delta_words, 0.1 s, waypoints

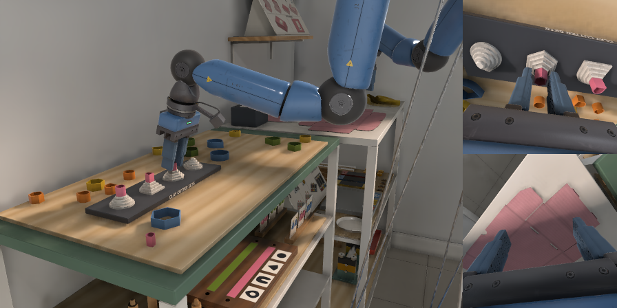R 458 183 1447, 0 100 0, -89 0 -45, 94. L -143 273 883, -23 97 12, -47 0 -88, 26. Base. Camera 335, -1 28 96, 100 2 0

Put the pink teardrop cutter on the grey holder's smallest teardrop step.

R down 1 L up 4 B500500500
